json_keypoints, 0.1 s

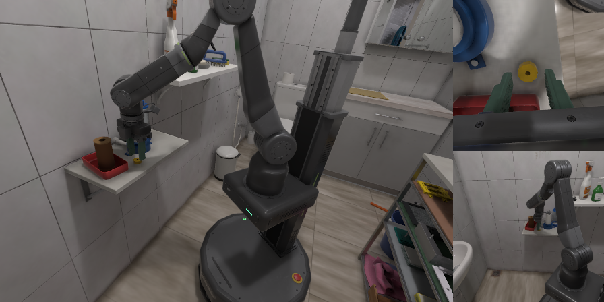R 464 -243 39, 0 0 -100, -44 90 0, 41. Base. Camera 593 442 443, -52 -70 -49, -83 55 11
{"arm": {"points": [464.8, -243.1, 159.0, 477.5, -270.1, 38.9, 451.0, -215.6, 39.1]}, "base": [0.0, 0.0, 0.000]}

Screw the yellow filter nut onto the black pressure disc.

{"arm": {"points": [465.4, -243.7, 156.3, 478.1, -270.6, 36.2, 451.7, -216.1, 36.4]}}
